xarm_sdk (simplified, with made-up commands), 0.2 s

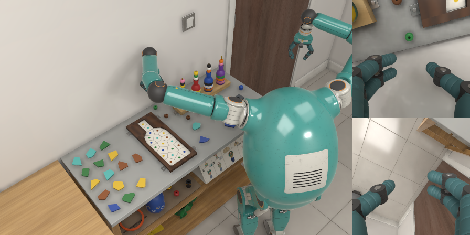R 477 -242 253, 0 1 -100, 48 88 1, 45, tips 0 -32 145, 12 30 146, -12 31 146. L 502 546 157, 10 3 -99, -21 98 0, 41, tips 0 30 145, 12 -29 146, -12 -29 147. Base. Camera -985 605 1434, 69 -8 -71, -16 -99 -4
right.set_servo_cartesian([477.2, -242.5, 252.5, 179.6, 0.0, 151.1])
right.set_gripper_position(306)
right.move_thumb(0.0, -32.0, 145.2)
right.move_index(11.5, 30.4, 146.0)
right.move_middle(-11.5, 30.7, 146.4)
left.set_servo_cartesian([502.4, 546.1, 157.4, 179.8, 6.0, -167.8])
left.set_gripper_position(278)
left.move_thumb(0.0, 29.7, 145.4)
left.move_index(11.5, -28.7, 146.3)
left.move_middle(-11.5, -28.5, 146.6)
base.move(0.0, 0.0, 0.0)

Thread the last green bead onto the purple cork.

right.set_servo_cartesian([477.2, -242.3, 252.6, 179.7, 0.0, 151.1])
right.set_gripper_position(308)
right.move_thumb(0.0, -32.2, 145.2)
right.move_index(11.5, 30.5, 145.9)
right.move_middle(-11.5, 30.3, 146.3)
left.set_servo_cartesian([502.4, 546.1, 106.4, 179.9, 6.2, -167.9])
left.set_gripper_position(282)
left.move_thumb(0.0, 29.8, 145.3)
left.move_index(11.5, -28.5, 146.3)
left.move_middle(-11.5, -28.7, 146.5)
base.move(-0.1, 0.1, 0.0)
